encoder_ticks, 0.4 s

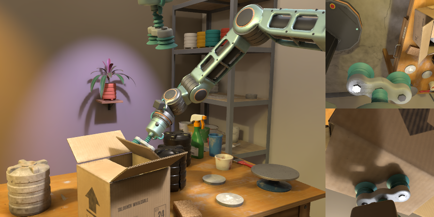R joints 110 40 11 77 -25 -29 56, 648 -358 223, 39 59 -71, -86 -3 -50, 40. L joints 144 16 57 103 39 -49 45, 467 28 507, -5 -27 -96, 57 -80 19, 40. Torso joints 782. Camera 325 493 478, 28 -95 -14, -96 -29 0
3304,2505,2173,2922,1766,1716,2680,40,3687,2227,2695,3220,2497,1487,2565,40,782

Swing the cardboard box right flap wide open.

3412,2409,2126,2976,1880,1754,2715,40,3687,2228,2694,3220,2497,1486,2563,40,782
